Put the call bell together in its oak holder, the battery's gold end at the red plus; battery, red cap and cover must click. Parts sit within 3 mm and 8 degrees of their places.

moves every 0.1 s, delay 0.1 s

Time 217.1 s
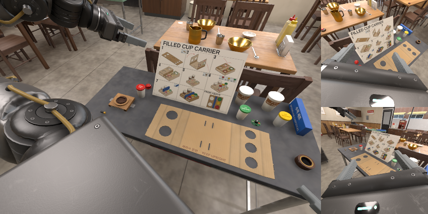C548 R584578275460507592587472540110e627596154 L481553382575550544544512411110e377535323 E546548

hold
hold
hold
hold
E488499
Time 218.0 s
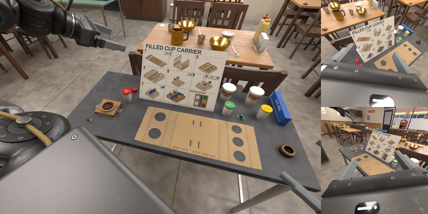C547 R575578288446507584580472554110e638596177 L456554377567550556558512419110e362535301 E537547

hold
hold
hold
hold
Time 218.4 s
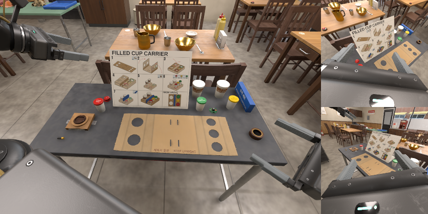C546 R564579299433507574570472566110e644596200 L432554367556550566571512430110e352536277 E527546

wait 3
L503501503500500500460
L508503508500500500460
L517507517500500500460
L526510525500500500460
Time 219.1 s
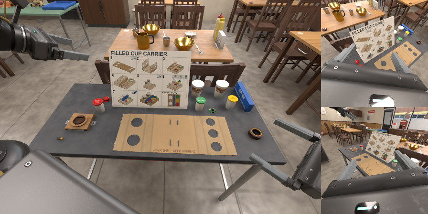C546 R564579300433507573569472566110e645596201 L433555369556550566571512430095e352536279 E527546

L535513532500500500462
L540514534
L543514533
L545514530
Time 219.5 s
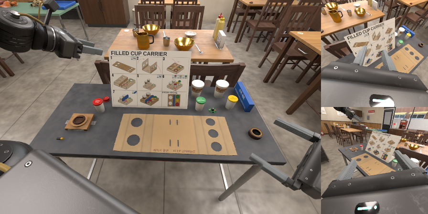C546 R564579299433507574569472566110e645596200 L446559380557550566571512430042e358542300 E527546

L547514527
L549514525e544529555
L551514523
L552514520
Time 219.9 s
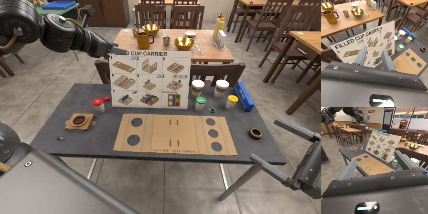C546 R564579299433507574569472566110e645596200 L464565391557550566571512430042e374557326 E527546

L552514517
L553515515
L552515512
L553516510
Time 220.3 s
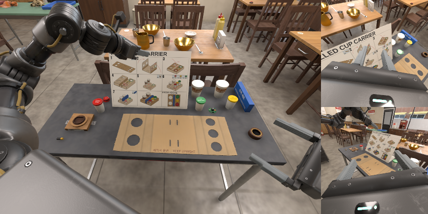C546 R564579299433507574570472566110e644596200 L485571399557550566571512430042e393564341 E527546

L553516508500499500500
L554517506499497500500
L553517504498495501500
R500500500 L552518502498492501500
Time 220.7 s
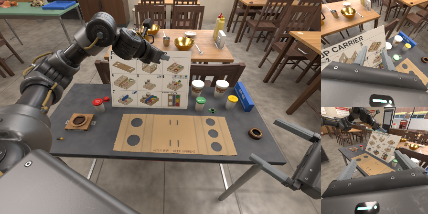C546 R564579300433507574569472566110e645596200 L506578403555550566572512431042e413570350 E527546

L551520500497489501500e558493513
L551521498496487501500e561483511
L550522497495486501500e565483507
L549524496495486501500e568490501
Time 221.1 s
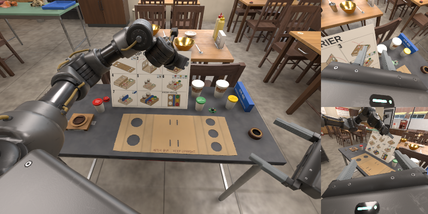C546 R564579300433507574569472566110e644596200 L527586403546554570580510441042e437568356 E527546

L548526494494486500500
L546528493494486500500
L545532491494486500500
L542535490495486500500
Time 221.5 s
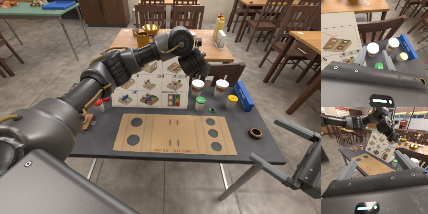C546 R564579300433507574570472566110e644596201 L547596401532560573590506456042e464565354 E527546

L538538489495486500500e556515475
L536541487495486499500
L530545487495486499500
L525548487495487498500
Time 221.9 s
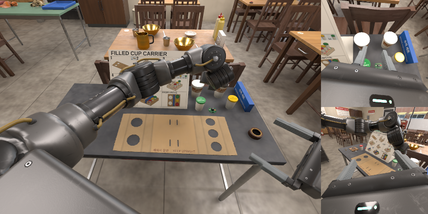C546 R564579300433507574570472566110e644596200 L563611397518566573596504473042e487570345 E527546

L517550489496488498500
L512549490497491498500
L507543492498494499500
L504534494499497499500
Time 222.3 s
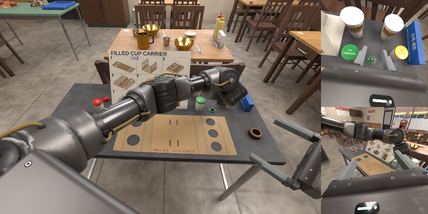C546 R564579300433507573569472566110e644596201 L572632391507570571599501490042e502578333 E527546

L501521497
L499512499
L499504501
hold
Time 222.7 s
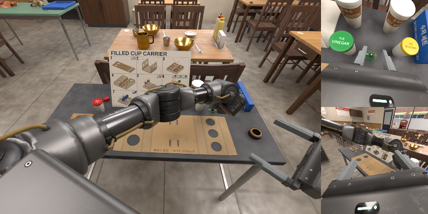C546 R564579300433507573569472566110e644596200 L573640390506570571600500492042e503580332 E527546

hold
hold
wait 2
L498500501
hold
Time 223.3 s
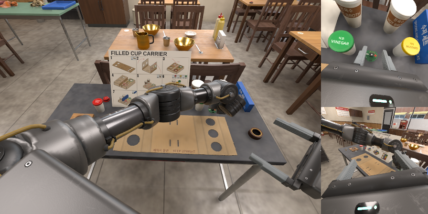C546 R564579300433507573569472566110e644596200 L573640390506570571600500492042e503580332 E527546

hold
hold
L500501500500499500480
L499504500
L498508500
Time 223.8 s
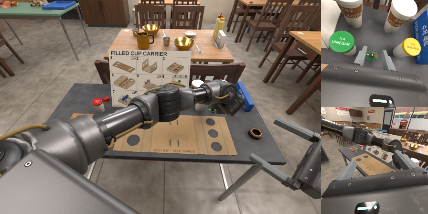C546 R564579300433507573569472566110e644596200 L572640390506570571600500492042e503580332 E527546

L497512501
L498512501
L498511500
L499508499
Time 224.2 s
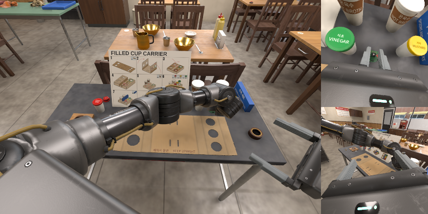C546 R564579300433507573569472566110e644596200 L571644391505571571600500493022e503582331 E527546

L500505500
L501502500
hold
L500500500
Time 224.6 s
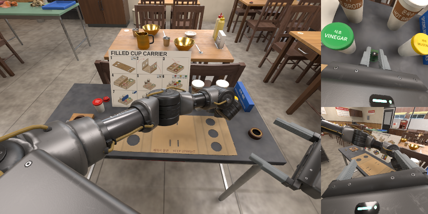C546 R564579300433507573569472566110e644596200 L571647391505570571600500493022e503583330 E527546

L499499500500500500486
L500499500
hold
hold
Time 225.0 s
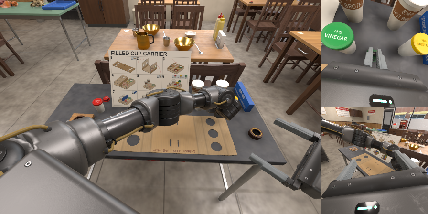C546 R564579300433507573569472566110e644596200 L572647390505570571600500493011e503583330 E527546

L499500500
hold
L500500500
L500500500
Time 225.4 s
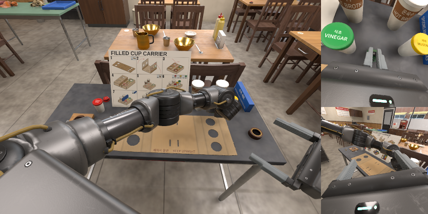C546 R564579300433507573569472566110e644596200 L571647390505570571600500493011e503583330 E527546

hold
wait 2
L500496500
L499490500
L500479500
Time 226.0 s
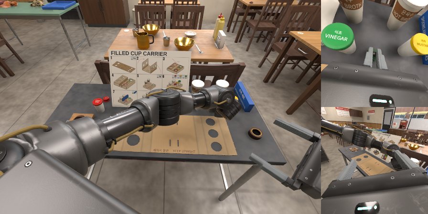C546 R564579300433507573569472566110e644596200 L571646390505570571600500492011e503583330 E527546

L499469501500502500500
L497459501501505500500
L492454501502508500500
L484453504503512499500
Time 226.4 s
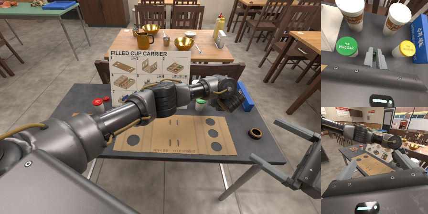C546 R564579300432507573569472566110e644596200 L570630391510569571599500486011e497578337 E527546

L474457506504515499500
L462465507505515499500
L454471507505514499500
L448478507505513499500
